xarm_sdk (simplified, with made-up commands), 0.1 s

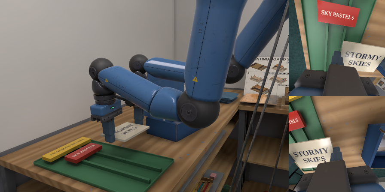R 484 108 95, -2 7 -100, 24 -97 -8, 0. L 443 268 95, 2 -7 -100, 25 -97 7, 0. Base. Camera -187 681 394, 72 -65 -21, -68 -74 -3
right.set_servo_cartesian([484.4, 107.8, 95.1, -175.7, -0.1, 13.8])
right.set_gripper_position(0)
left.set_servo_cartesian([442.7, 268.5, 95.3, 176.0, 0.1, 14.3])
left.set_gripper_position(0)
base.move(0.0, 0.0, 0.0)

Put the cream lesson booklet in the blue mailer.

right.set_servo_cartesian([488.8, 49.7, 105.8, -175.2, 0.1, 12.3])
left.set_servo_cartesian([454.9, 204.7, 106.0, 174.9, 0.3, 12.3])
base.move(0.0, 0.1, 0.0)
